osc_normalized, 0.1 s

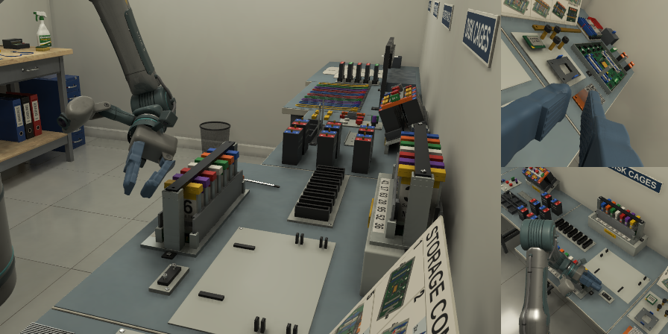R 418 195 1023, 52 -78 -35, -65 -63 42, 16. Base. Camera 1000 -356 1343, -50 80 -34, 84 54 2

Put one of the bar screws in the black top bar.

[0.068, 0.021, -0.027, 0.068, -0.085, 0.236, 0.65, 0.000, 0.000, 0.000]
